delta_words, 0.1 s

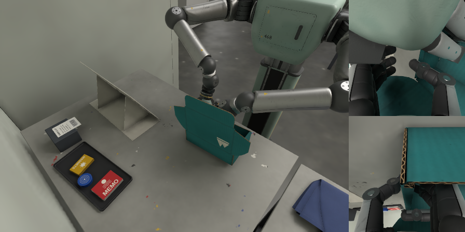R 96 749 679, -25 89 -37, 80 -3 -60, 4, tips 0 -9 141, 23 15 145, 0 13 145, -23 11 145. L 56 687 654, -59 69 42, 53 72 -44, 23, tips 0 13 139, 23 -28 146, 0 -28 146, -23 -28 146. Base. Camera 1583, -2 71 71, 100 3 0

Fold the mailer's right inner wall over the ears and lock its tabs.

R down 4 near 2 tipaway 0 close 3t500516492i500495497m500490496r500486494 L right 2 down 21 near 1 tipright 1 open 47t500548506i500500500m500499500r500500500 B500500500
